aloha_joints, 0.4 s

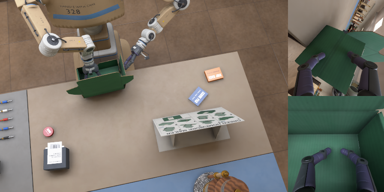R joints 84 -13 -124 94 -72 -45 -67, 396 -43 18, 61 1 -80, 1 -100 -1, 24, tips 0 -21 146, 0 20 146. L joints 26 63 -87 120 26 -2 -110, 351 157 97, 64 -72 -26, 52 16 84, 60, tips 0 39 146, 0 -38 147. Torso joints 481. Base. Camera 1040 119 1545, -32 7 -94, 20 98 1
[0.455, 1.103, -1.523, 2.090, 0.454, -0.033, -1.927, 0.47, 0.000, 0.039, 0.146, 0.000, -0.038, 0.147, 1.460, -0.230, -2.168, 1.645, -1.253, -0.792, -1.166, 0.19, 0.000, -0.021, 0.146, 0.000, 0.020, 0.146, 0.481, 0.000, 0.000, 0.000]

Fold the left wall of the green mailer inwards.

[0.687, 1.028, -1.557, 2.199, 0.229, -0.440, -2.316, 0.46, 0.000, 0.038, 0.146, 0.000, -0.036, 0.147, 1.449, -0.221, -2.178, 1.636, -1.210, -0.792, -1.196, 0.20, 0.000, -0.023, 0.146, 0.000, 0.018, 0.148, 0.480, 0.000, 0.000, 0.000]
